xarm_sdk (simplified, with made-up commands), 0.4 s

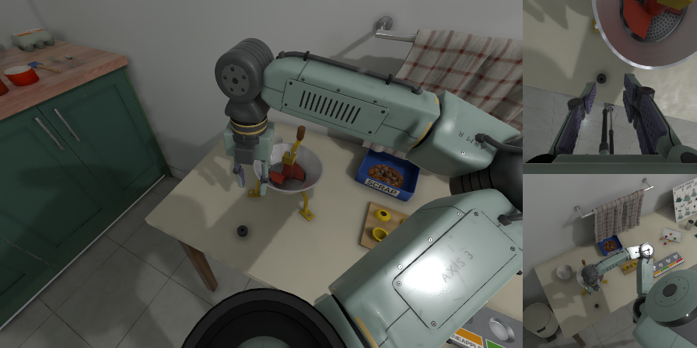R 561 31 177, 1 -1 -100, -18 -98 1, 40. Base. Camera 235 2 555, 68 2 -73, 3 -100 0
arm.set_servo_cartesian([560.8, 31.1, 176.7, 179.6, -0.4, -10.1])
arm.set_gripper_position(281)
base.move(0.0, 0.0, 0.0)

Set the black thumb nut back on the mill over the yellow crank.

arm.set_servo_cartesian([529.3, 59.4, 90.5, 180.2, -0.1, -1.1])
base.move(-0.1, 0.0, 0.0)
